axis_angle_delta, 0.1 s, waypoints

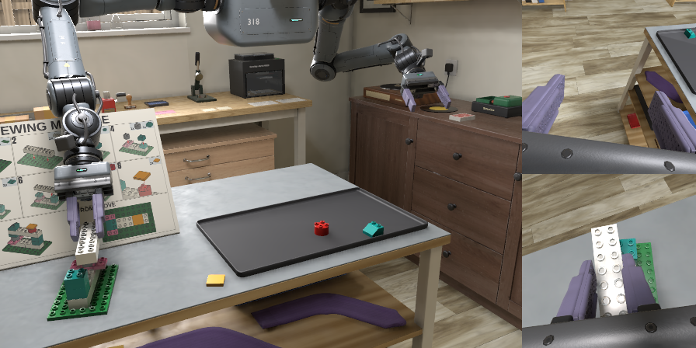R 540 -601 120, 69 -12 -71, -17 -99 -1, 30. L 295 395 202, 82 -27 -51, -34 -94 -5, 94. Base. Camera 1356 -631 471, -86 39 -32, 42 91 -3

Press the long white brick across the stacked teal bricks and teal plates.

right position: -0.3 -1.8 -0.9; rotation: -0.06 -0.09 -0.99 4.5; gripper: 0.0
left position: 0.0 0.0 0.0
base: 0.0 0.0 0.0
